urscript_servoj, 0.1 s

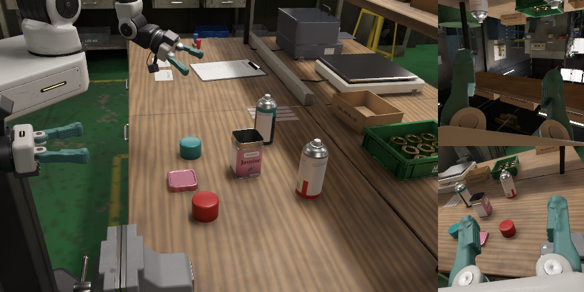R joints 93 106 59 144 1 1 55, 378 -31 300, 55 83 -7, 84 -55 -1, 72. L joints 95 33 4 140 -79 -62 -11, 226 472 266, 88 24 -41, -14 95 27, 72. Torso joints 817. Camera 859 -357 624, -46 72 -52, 83 56 3
servoj([1.6235, 1.8439, 1.0330, 2.5071, 0.0228, 0.0093, 0.9672]) # right
rq_move(0) # right
servoj([1.6638, 0.5826, 0.0722, 2.4489, -1.3859, -1.0840, -0.1843]) # left
rq_move(0) # left
set_torso([0.817])

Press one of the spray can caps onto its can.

servoj([1.6339, 0.6081, 0.1153, 2.4509, -1.2413, -0.9855, 0.2339]) # left
